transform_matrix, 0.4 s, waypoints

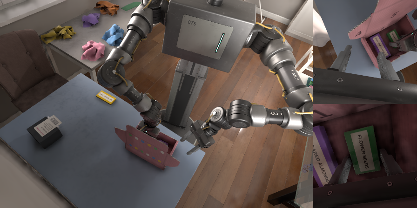R 455 -118 21, 20 -4 -98, -16 -99 0, 63. L 511 85 231, 36 -42 -84, -76 -65 0, 56. Base. Camera 935 3 1016, -60 -12 -79, -32 94 10
right matrix: 0.967 -0.162 0.199 0.455 -0.158 -0.987 -0.035 -0.118 0.202 0.002 -0.979 0.021; gripper: 0.063
left matrix: 0.541 -0.762 0.356 0.511 -0.636 -0.648 -0.419 0.085 0.550 0.000 -0.835 0.231; gripper: 0.056
base: 0.000 0.000 0.000

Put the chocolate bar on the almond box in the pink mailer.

right matrix: 0.966 -0.162 0.200 0.455 -0.159 -0.987 -0.034 -0.119 0.203 0.001 -0.979 0.020; gripper: 0.067
left matrix: 0.541 -0.762 0.356 0.512 -0.637 -0.648 -0.419 0.084 0.549 0.000 -0.836 0.230
